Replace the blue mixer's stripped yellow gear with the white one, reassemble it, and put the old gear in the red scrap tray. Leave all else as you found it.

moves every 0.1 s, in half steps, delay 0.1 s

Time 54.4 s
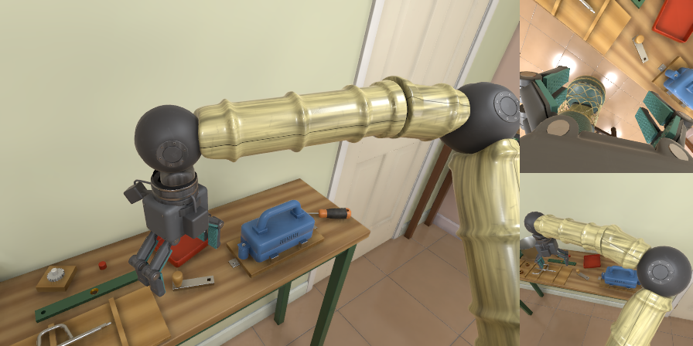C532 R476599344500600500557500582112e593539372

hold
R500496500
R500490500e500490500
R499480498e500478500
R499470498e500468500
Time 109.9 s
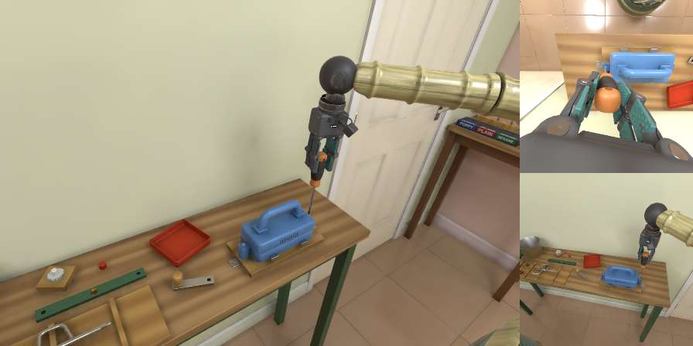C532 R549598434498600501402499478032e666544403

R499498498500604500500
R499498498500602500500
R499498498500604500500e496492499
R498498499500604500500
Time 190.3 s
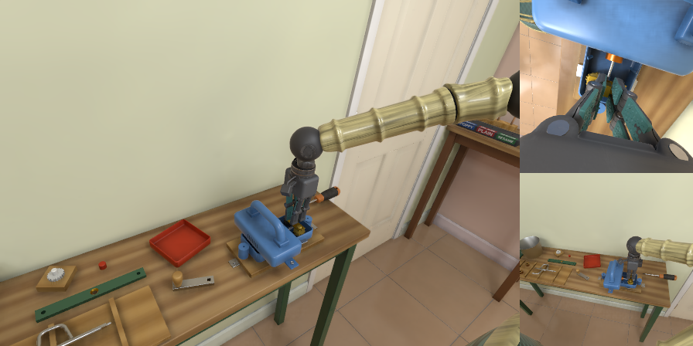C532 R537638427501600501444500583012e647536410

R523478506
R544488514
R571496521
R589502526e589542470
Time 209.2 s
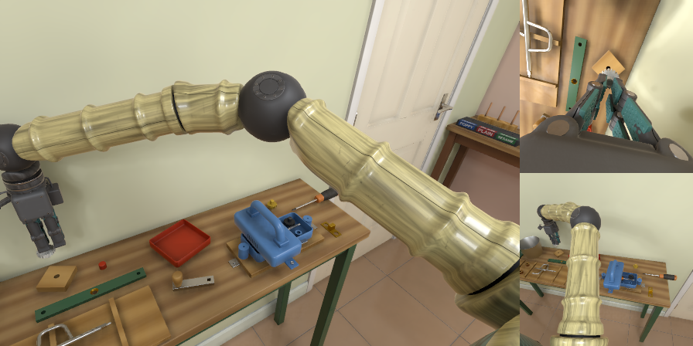C532 R393624379501600501444499583011e510540377

R531420507e537452514
R568458520e567456545
R594486531e588458559
R604498534
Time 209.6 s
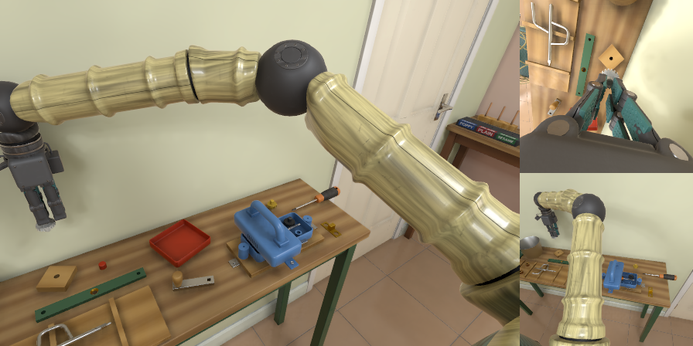C532 R400607381501600502444499583011e519529380

R605498532
R605500530e596468549
R607502529e598476548
R607502531e596478543
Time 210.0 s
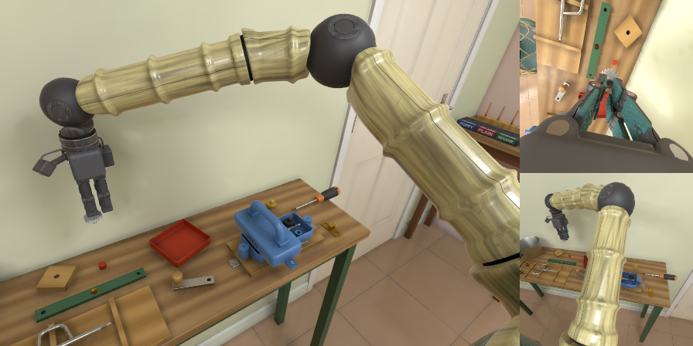C532 R423606388500600502444499583011e539520392

R605500532e597480538
R605500530e598484534
R605502532e598486529
R605502532e599488525
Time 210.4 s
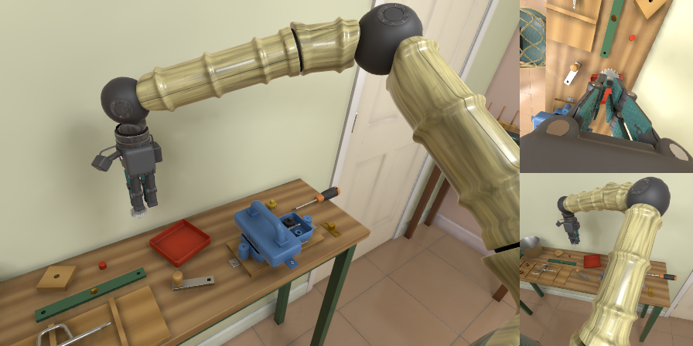C532 R446606395500600501444499583011e561516400

R605500532e600492523
R605502532e602494520
R605500530e601498518
R605502530e604500513
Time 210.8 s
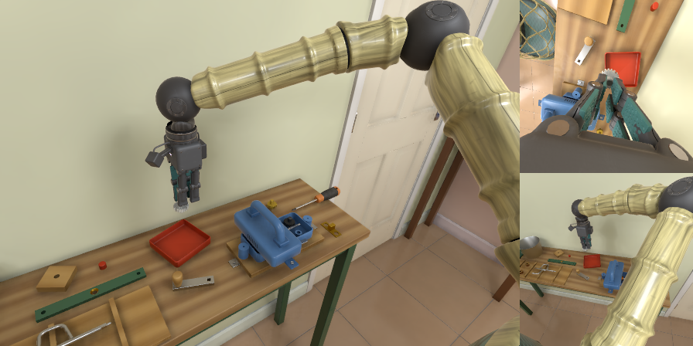C532 R468606402500600501444499583011e583513405

R605502532e605504509
R603500532e604508507
R603500532e606510504
R605502532e606514500
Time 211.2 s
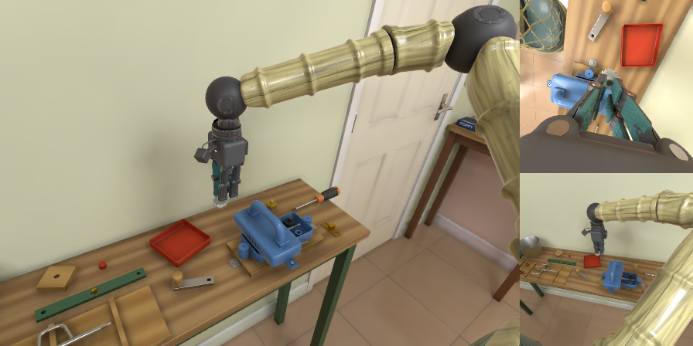C532 R491606409500600501444499583011e606514408

R605502532e607518496
R605500530e606524492
R605500530e607526487
R605500532e606532485
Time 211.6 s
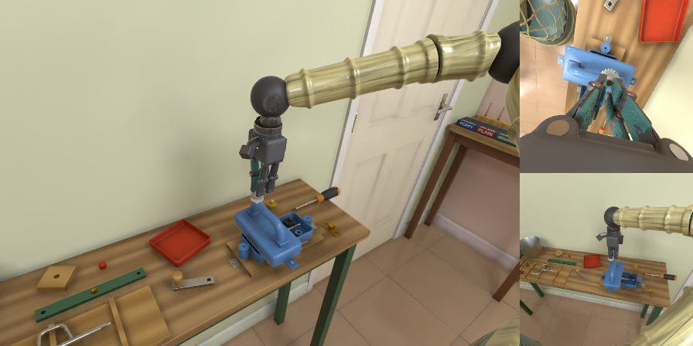C532 R514607415500600501444499583011e629518407

R603502532e604538484
R603504530
R585526525
R555560515
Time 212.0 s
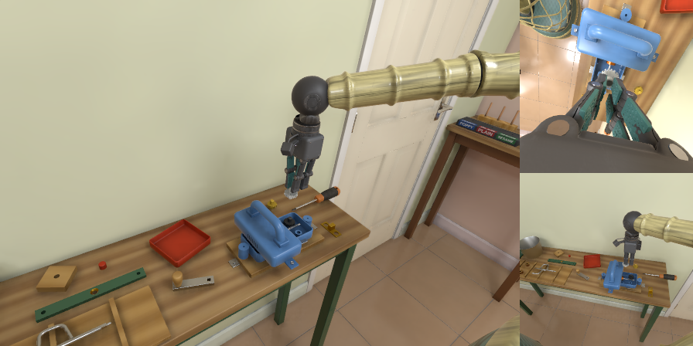C532 R536607422500600501444500583011e652526403

R525590507e515540510
R507600502
R500592500
R499570498501500502500
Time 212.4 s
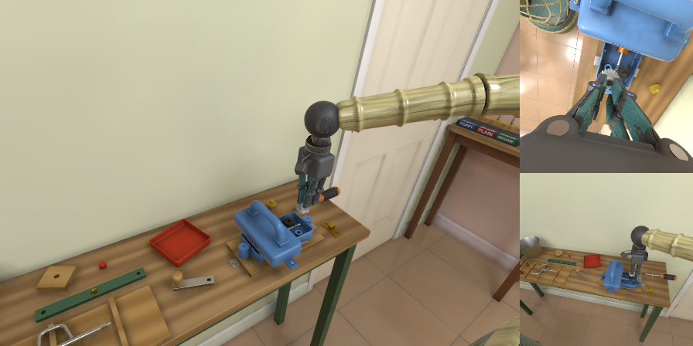C532 R544624424501600500444500583011e657534405

R499554498
R499540498e498520509
R499528498e498516507
hold
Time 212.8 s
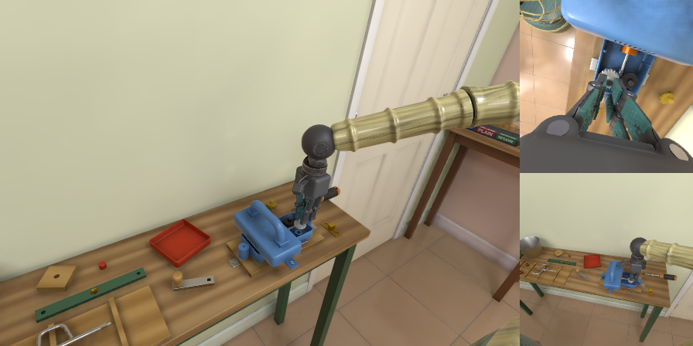C532 R544637424501600501444500583011e655538407

hold
R499498498
hold
hold
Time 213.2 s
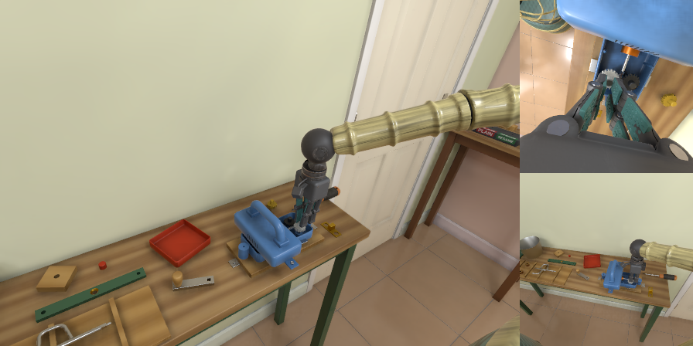C532 R544639424501600501444500583011e655539407

R500504500
R499506498
R499506498
R500506500
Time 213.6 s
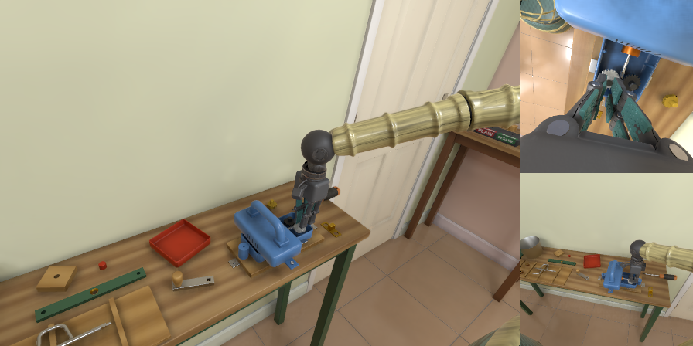C532 R544640424501600501444500583011e654539407

R500506500
R500506500
R500506500
R499506498
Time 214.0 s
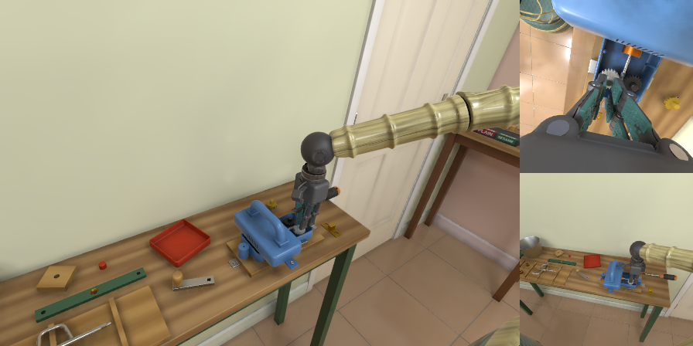C532 R544641424500600500444500583011e654539408

R499506498
R499506498
R498506501
R498506501500500500497
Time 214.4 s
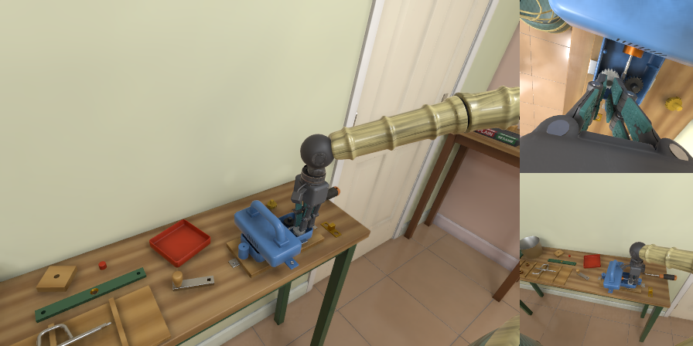C532 R544643424501600501444500583011e654540408

R499500498
R500500500500500500497
R500500500500500500497
R500500500500500500497
R499500498500500500497
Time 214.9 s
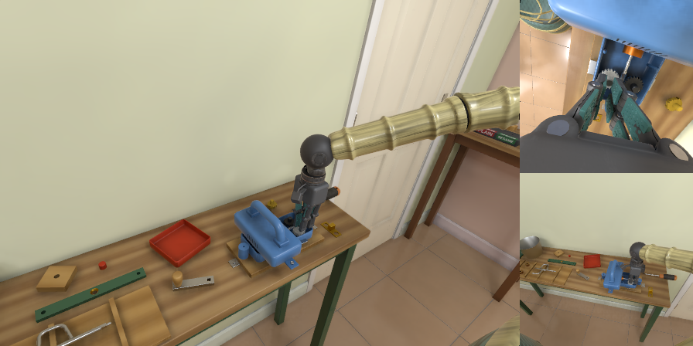C532 R544643424500600500443500583011e653540408

R499500498502500499497
R500500500502500499511
hold
hold
R498498499
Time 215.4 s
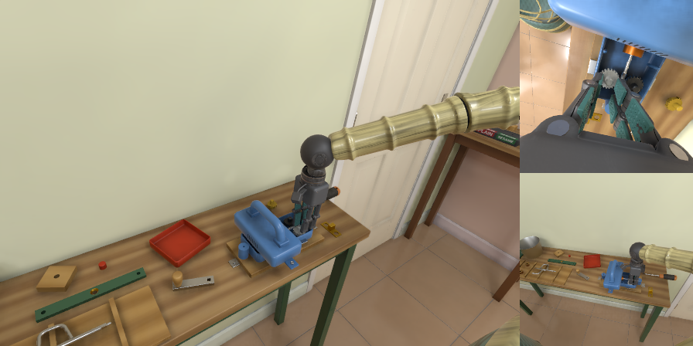C532 R544643424501600501444500583022e654539408

hold
hold
hold
R500478500
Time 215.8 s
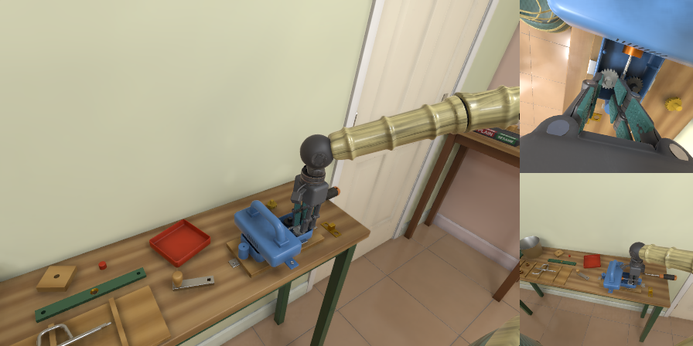C532 R544643424501600501444500583022e653539408

R507460502
R531464514
R562482528e568528476
R585496542e585546469
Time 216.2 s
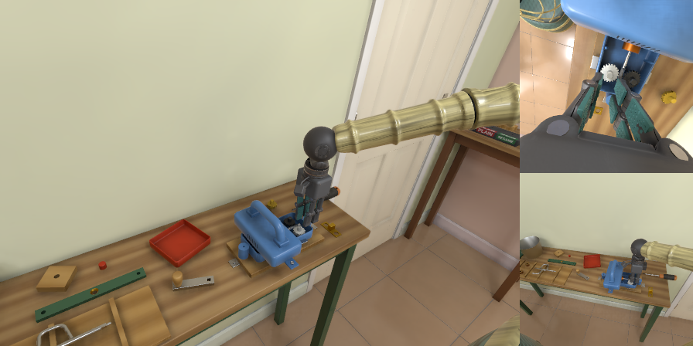C532 R547637425501600501443499582022e658538406

R593510546500500500508e584550465
R578526538e567550472
R556538527
R531542514
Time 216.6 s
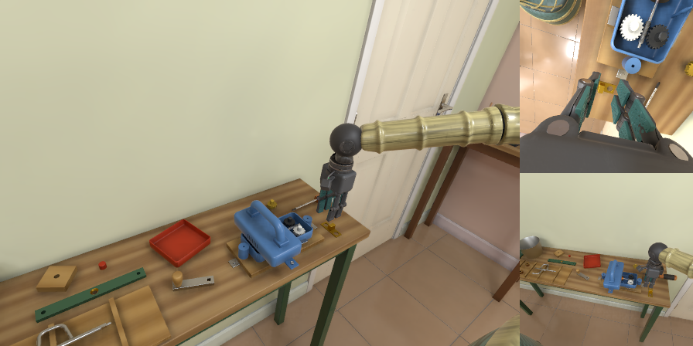C532 R565639434500600501443499582030e675549399

R512536505
R502520499
hold
hold
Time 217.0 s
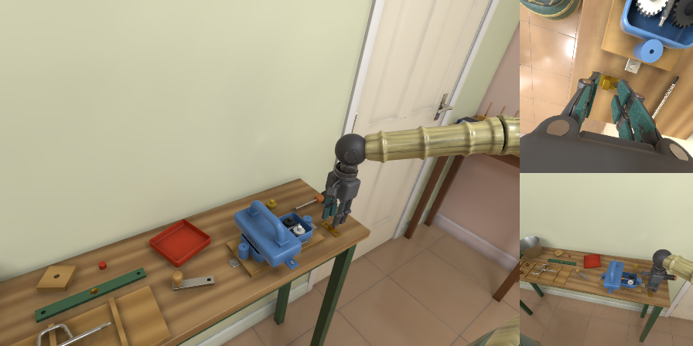C532 R569646437500600501443500582030e677553398

hold
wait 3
R498498499
hold
hold
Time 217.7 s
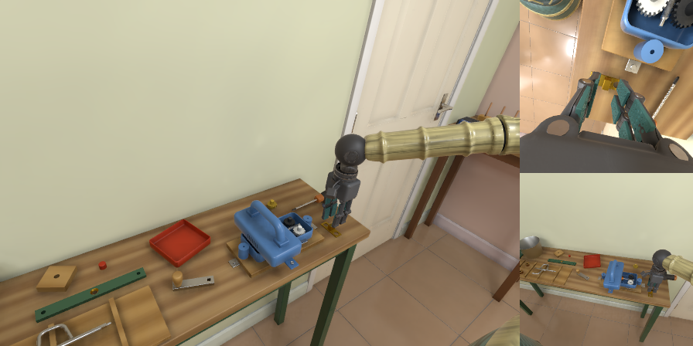C532 R569646436501600501443500582030e677552399

hold
R499512498500500500496
R499522498
R499526498
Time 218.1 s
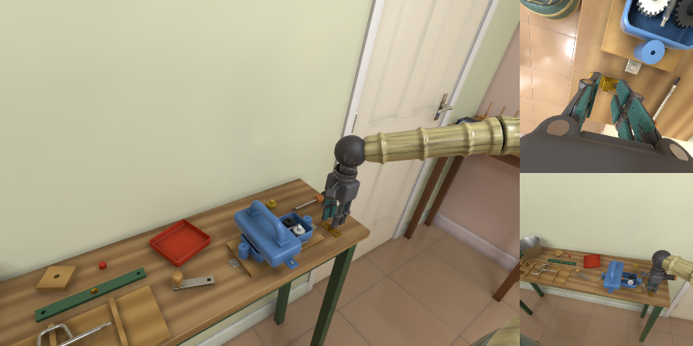C532 R569648436501600501443500582026e677552399

R499522498
R499512498
hold
hold
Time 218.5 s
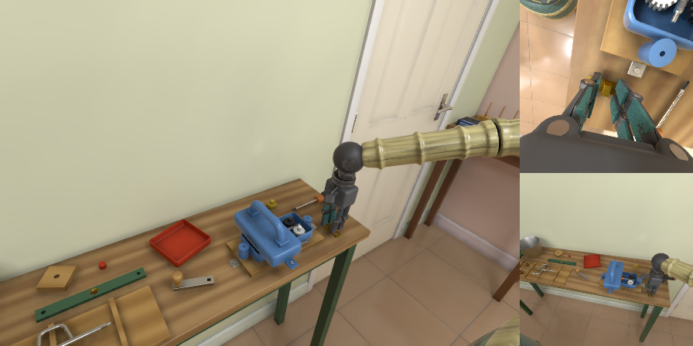C532 R569652436501600501443500582026e675553400

R498498499500500500482
hold
hold
hold
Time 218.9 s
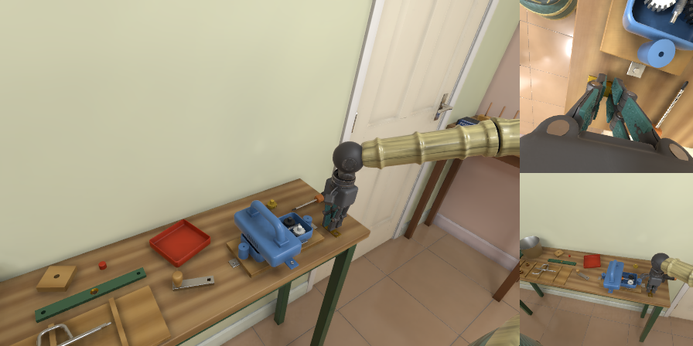C532 R569652436501600501443500582012e675553400

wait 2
R500480500
R500458500
R498438499e512498490
R493430496
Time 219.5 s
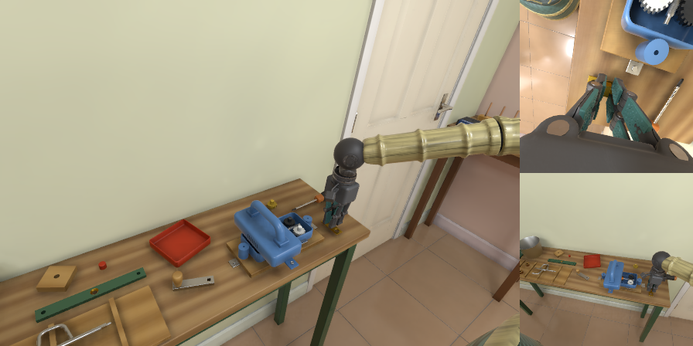C532 R569648437500600501444500583012e677552399

R472440490
R449456484
R434476480
R427490478
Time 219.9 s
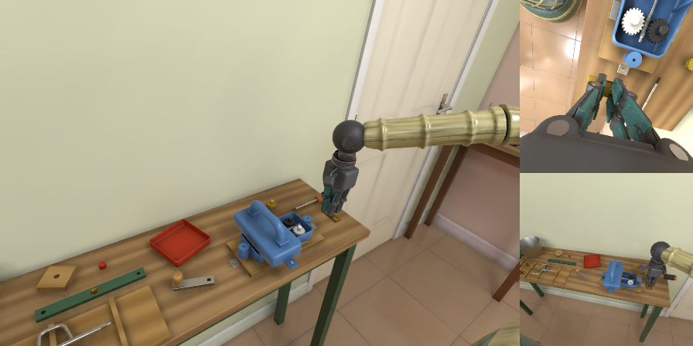C532 R563635435501600501443500582012e674547399

R426496474e429466529
R426496476e431470527
R427498478e430472525
R431498479e433472520
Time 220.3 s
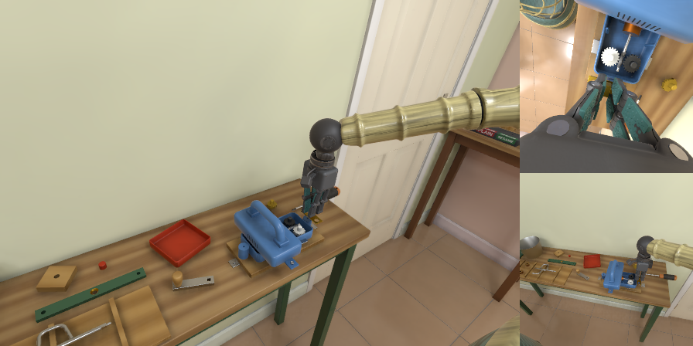C532 R548634430501600501443500582012e658538405

R453508483e452486514
R479516492e478500509
R495512497e493504504
R500504500e501504502
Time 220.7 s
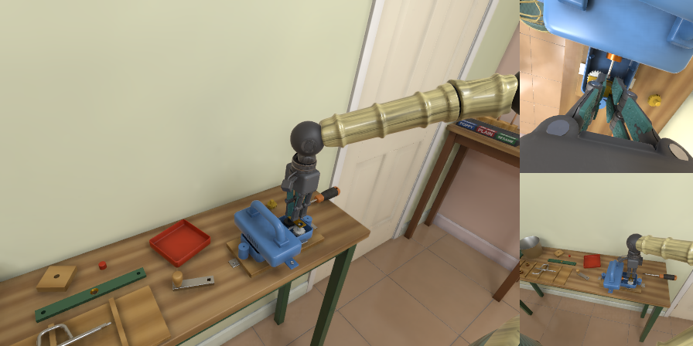C532 R537636426501600501443500582012e647535409

hold
hold
hold
R500502500
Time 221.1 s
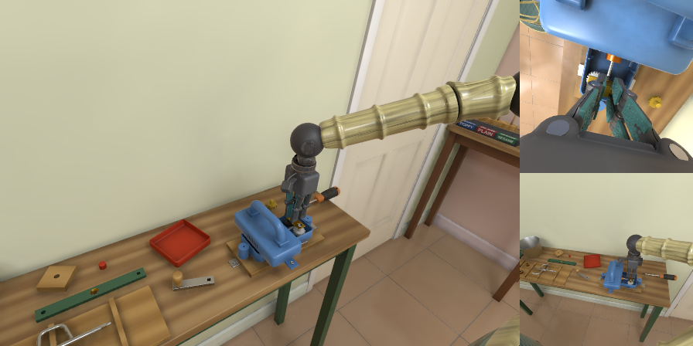C532 R537636426501600501443500582012e647535409

R500506500
R499508498
R499508498
R499506498
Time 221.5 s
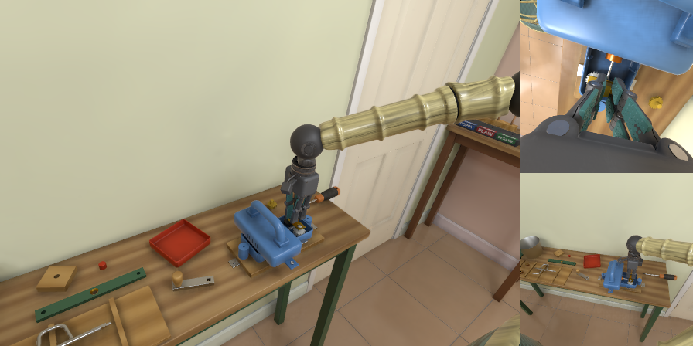C532 R537637426501600501443500583012e647535409

R500506500
R500508500
R499508498
R498508499
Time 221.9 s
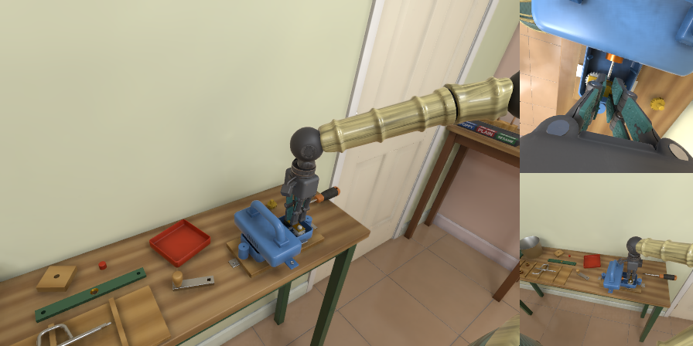C532 R537639426501600501443500582012e647536410

R498506499
hold
hold
R500498500
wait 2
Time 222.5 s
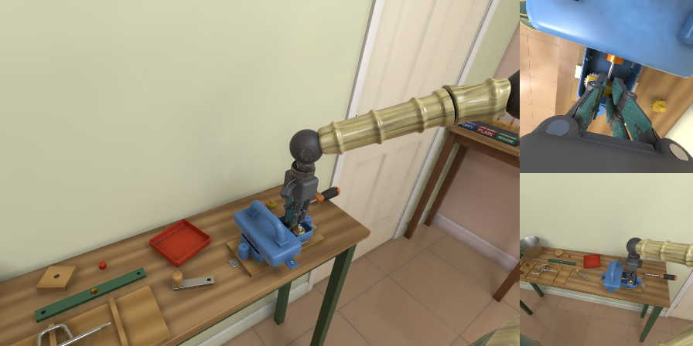C532 R537640427501600501443500582012e646536410

hold
hold
hold
R499498498500500500516
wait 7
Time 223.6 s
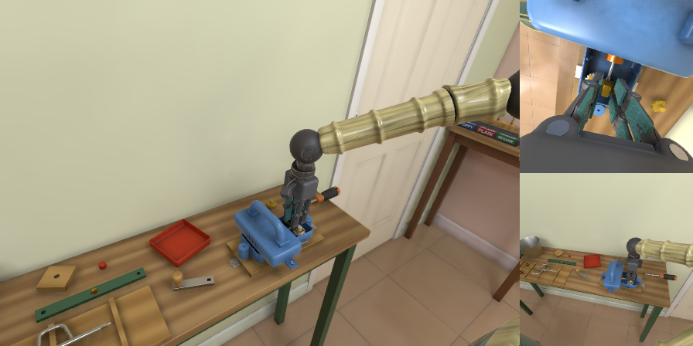C532 R537640426500600501443500582029e646536410

hold
R499478498
R499456498
R499436498
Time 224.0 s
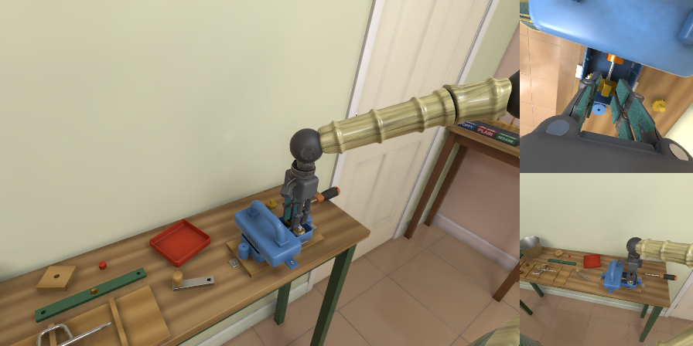C532 R537639426501600501444500583028e647535410

R498424499499502498522e513478486
R493422496499512498500e502472487
R485430490501528496500e486462489
R473450481502552493500e463456494
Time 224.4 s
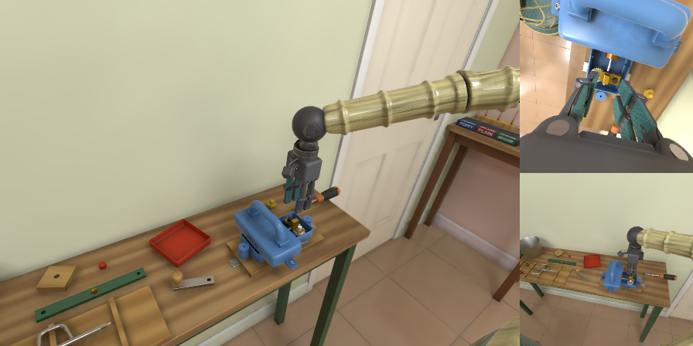C532 R537623426501600501447500585046e649530406

R463474473502570491500e443452498
R458486471502578491500e431450499
R458490471502580491500e429452498
R460492470501582489500e430456496
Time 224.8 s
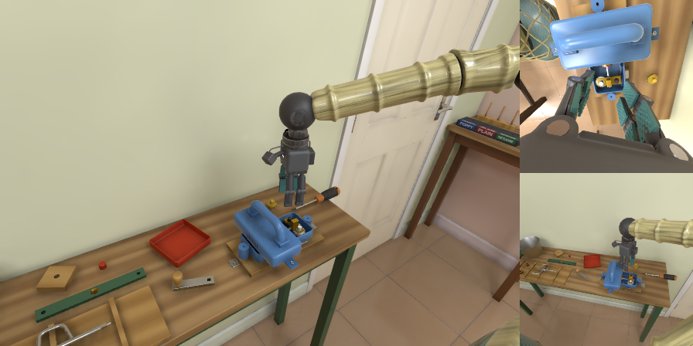C532 R529616421506600500491500600050e638520406

R459492468501582489500e431458491
R457490469502582491500e434458488
R460490470502578491500e440462488
R467498472502570493500e447470489
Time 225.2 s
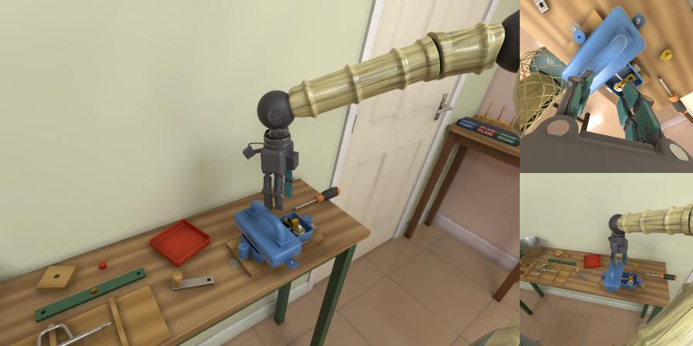C532 R521614414513599496551497586050e623510404

R475510478502558493500e456478492
R487522485501536496500e471494500
R498530492
R503522497500502500500
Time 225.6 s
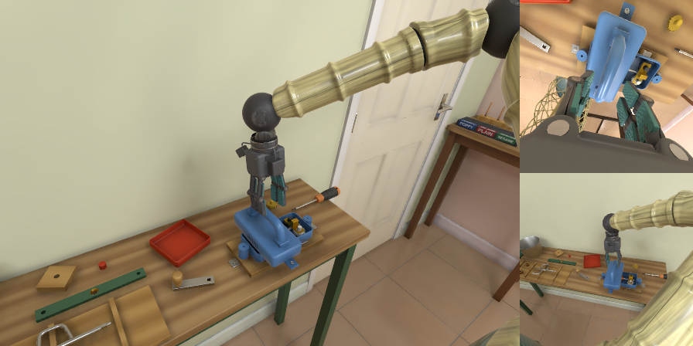C532 R515616410515599491581493558050e613506402

hold
hold
hold
R501514496500500500492
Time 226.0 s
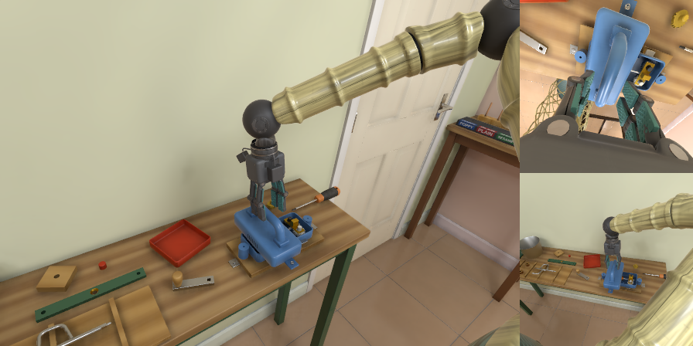C532 R515619409515599491582493557050e612506403

R503530495
R503534495
R501528496
R501516496501500502500e502512506
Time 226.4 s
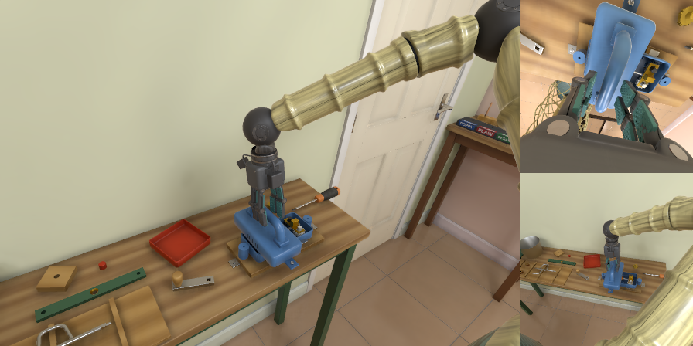C532 R516624409515599491582493557042e611507404

hold
R500500500
hold
R499500498500500500460
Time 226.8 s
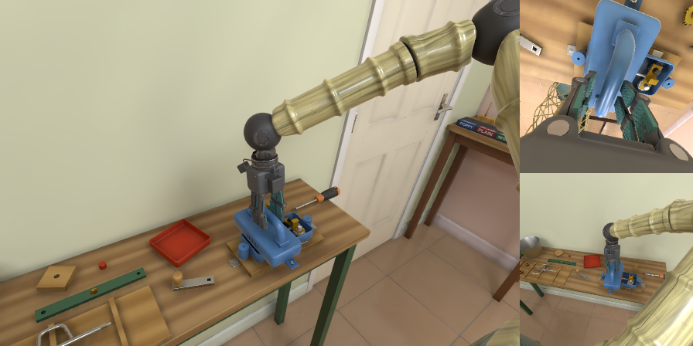C532 R516626408514599491582494557042e611509404

R499500498500500500460
R500500500500500500460
R500500500500500500473
hold
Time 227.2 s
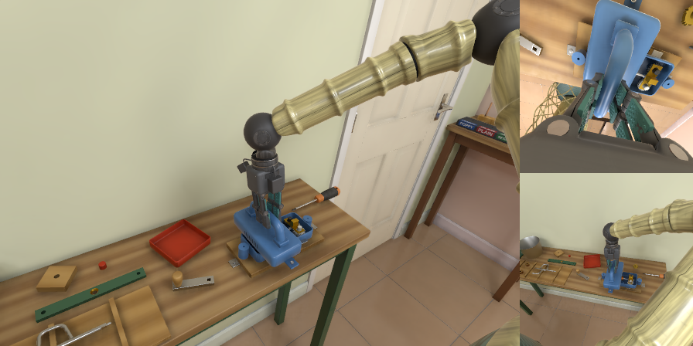C532 R516626408514599491582494557021e611509404

hold
hold
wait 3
R499482498
R500464500
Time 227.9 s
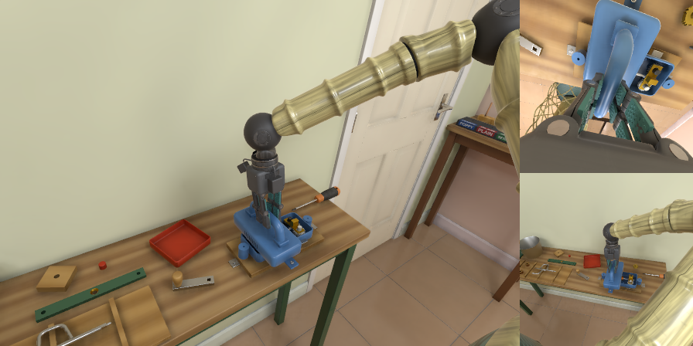C532 R516626408514599491582494557021e611509404

R500456500500494500500
R502462501500484500500
R506478507500470500500e516506504
R510492512498458501500e515516510
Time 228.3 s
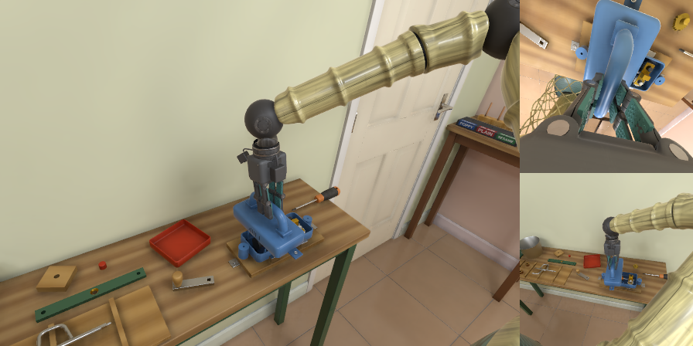C532 R516617409514599492577494564021e614506402

R512500513498452499500e513516509
R512500511498450501500e515516508
R511500509498450501500e517514508
R513500509498452501500e516514506
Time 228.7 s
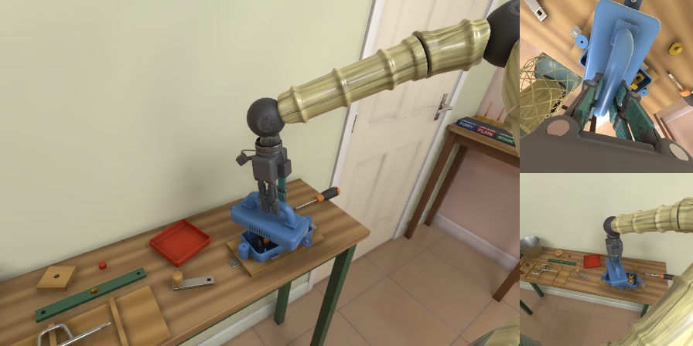C532 R519617412516599496549495587021e617509404

R512500511498452501500e518514505
R512498511498452501500e520514505
R512498511500452500500e520512505
R511500509500452500500e520514505
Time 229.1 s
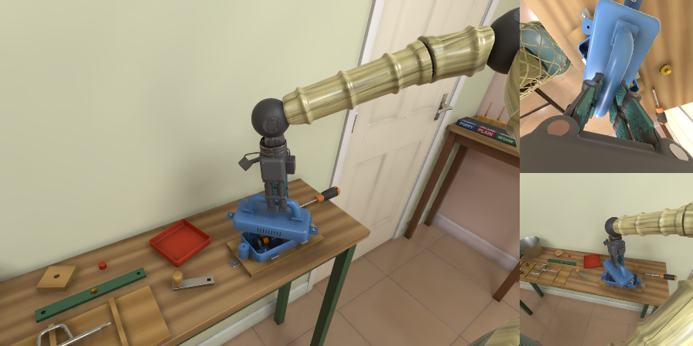C532 R522617414517599501514497599021e621513406

R511500509498452501500
R512500511498450501500
R512498511498452501500
R511498509498452501500e526518505
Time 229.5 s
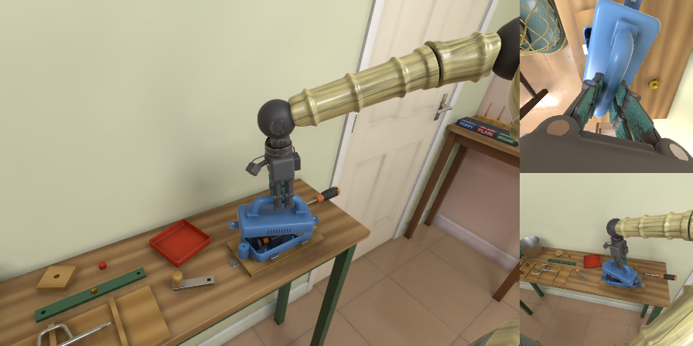C532 R524618417515599506477498597021e626515406

R509498510498452501500
R509502510498456501500
R506512507498472501500
R504524501500486500500
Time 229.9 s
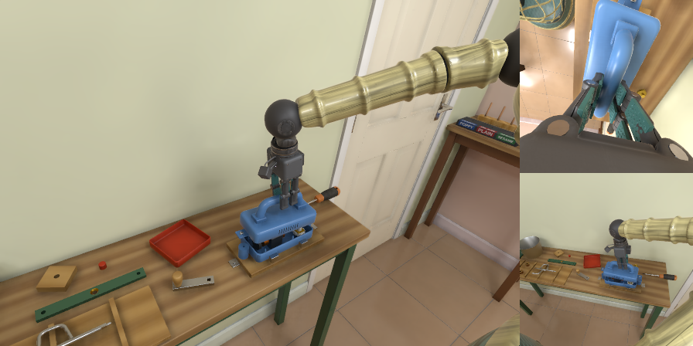C532 R527618419512599509446499584021e631519407

R502528499
R499526498e498516509
R498516499e500512506
hold
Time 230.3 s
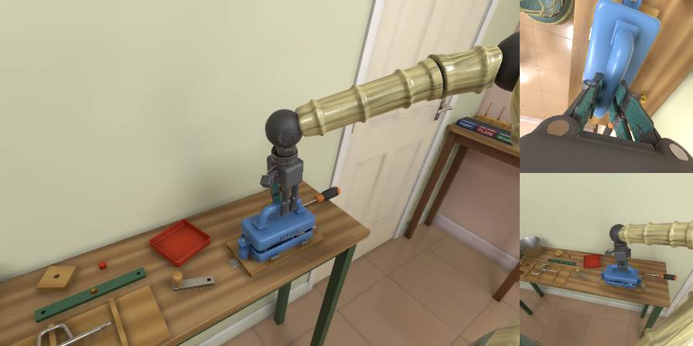C532 R527624419512599509444499583021e631521408

R500498500500498500500
hold
R499498498
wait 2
R500500500498500501500
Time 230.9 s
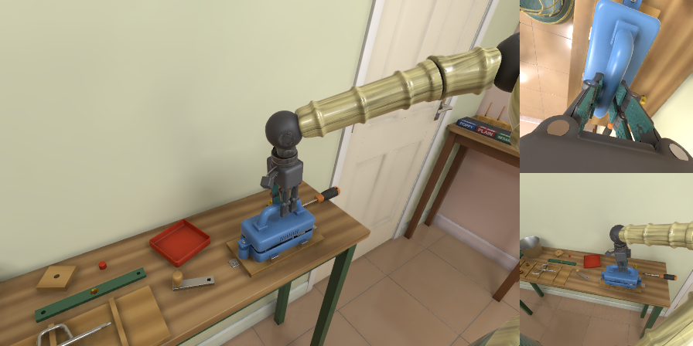C532 R527624419512599509443499582021e631522409

R498500501
R498502501498502499500
R498500501
hold
